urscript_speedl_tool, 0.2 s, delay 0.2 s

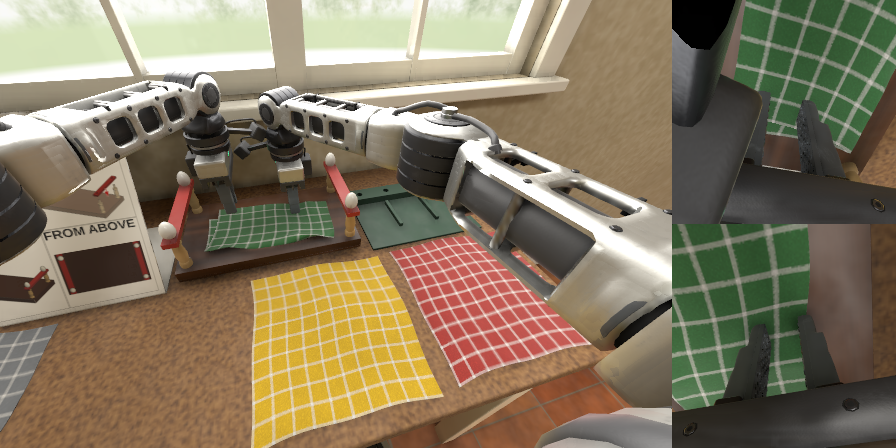R -96 365 474, 0 100 1, -25 -1 97, 24. L -215 328 428, 0 100 0, 25 0 -97, 23. Base. Head -18 42. Camera 405, 0 67 74, 100 0 0

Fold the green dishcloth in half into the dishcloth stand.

speedl(in_tool([0.001, -0.027, 0.000, 0.00, 0.00, 0.00]), a=5) # right
rq_move(200) # right
speedl(in_tool([0.000, 0.000, 0.000, 0.00, 0.00, 0.00]), a=5) # left
rq_move(201) # left
set_base([0.000, 0.000, 0.00])
set_head([0.00, 0.00])
